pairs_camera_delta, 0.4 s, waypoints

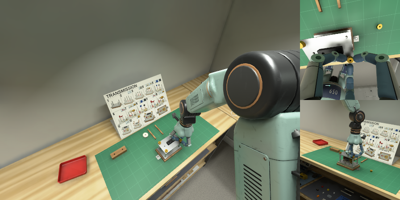R 169 222 707, 0 75 66, 100 4 -4, 19, tips 0 -18 133, 15 9 133, -15 8 133. Base. Camera 724, 0 -75 -66

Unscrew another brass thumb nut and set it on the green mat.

position x=+0 y=+1 z=+1 rotation rx=+0.0 ry=+41.2 rz=+36.2 grip=-11 thumb thumb_x=+0 thumb_y=+6 thumb_z=+0 index index_x=-5 index_y=-3 index_z=+0 middle middle_x=+4 middle_y=-2 middle_z=+0 | base forward=+0 left=+0 turn_left=+0.0
